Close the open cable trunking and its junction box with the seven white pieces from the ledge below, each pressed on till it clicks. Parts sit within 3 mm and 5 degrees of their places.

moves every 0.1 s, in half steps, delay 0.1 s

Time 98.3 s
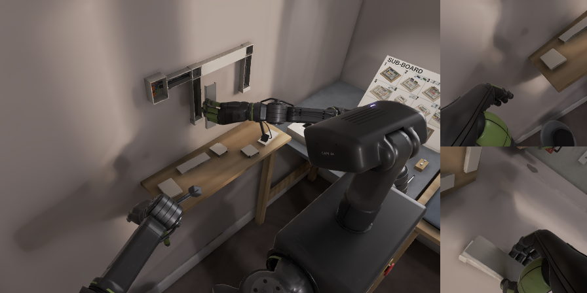C543 R499663473435509576424502435036t515522624i521573626m504573625r488572622l472570609e623665454 L461696373500600500568500426096t515512623i521394624m504394625r487393622l472396602e451650282

R472492513507494500500
R485494510
R493496504
hold
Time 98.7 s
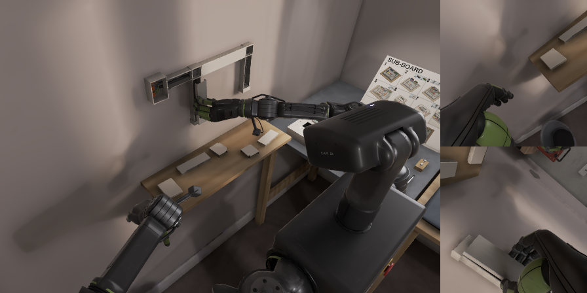C543 R492662476432505573427507432036t515522624i521573626m504573625r488572622l472570609e617661456 L461696373500600500568500426096t515512623i521394624m504394625r487393622l472396602e451650282

hold
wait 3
R504500500
hold
hold
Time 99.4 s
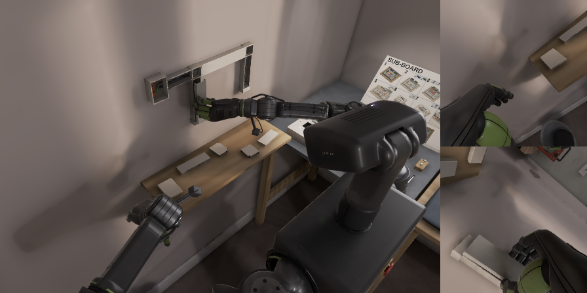C543 R492662476432505573427507432036t515522624i521573626m504573625r488572622l472570609e617661456 L461696373500600500568500426096t515512623i521394624m504394625r487393622l472396602e451650282

hold
R496496498501506502500
R491494501500514504500
R488496503501520506500
R490498506504520507500
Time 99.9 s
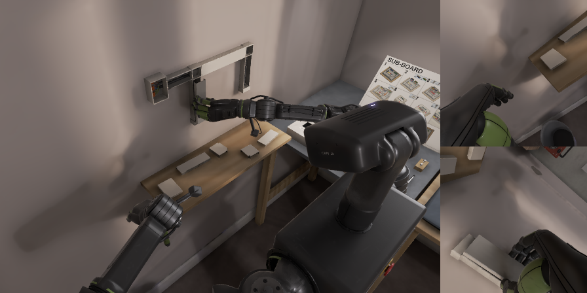C543 R491662477435504576424506435036t515522624i521573626m504573625r488572622l472570609e615665455 L461696373500600500568500426096t515512623i521394624m504394625r487393622l472396602e451650282

R493498507503514505500
R495496508
R499496506
R502498503
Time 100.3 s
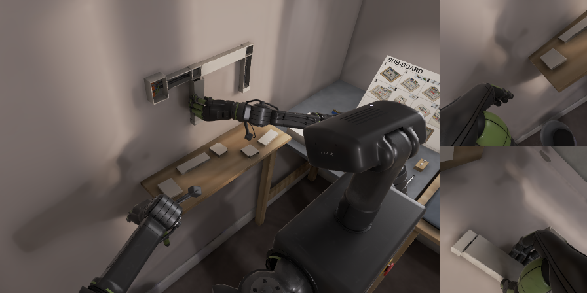C543 R489662479444501583417504444036t515522624i521573626m504573625r488572622l472570609e610672454 L461696373500600500567500426096t515512623i521394624m504394625r487393622l472396602e451650282

R506498501
R507500503
R505502504
R505504504500498500500
